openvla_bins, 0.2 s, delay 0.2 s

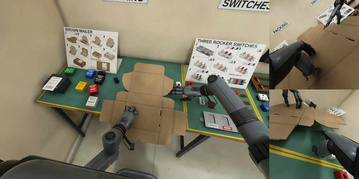R 311 68 796, -13 57 81, -89 -44 16, 74, tips 21 57 116, 33 143 96, 6 153 102, -22 144 97. L -10 172 723, 21 21 96, -33 93 -13, 58, tips 16 -14 123, 27 -86 125, 6 -92 124, -16 -88 121. Base. Head 10 52. Camera 1515, 0 -62 -78

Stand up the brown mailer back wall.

125 128 129 128 128 128 199 128 128 128 128 128 128 128 128 128 128 128 128 128 128 130 103 125 131 171 128 128 128 128 128 128 128 128 128 128 128 128 128 128 128 128 128
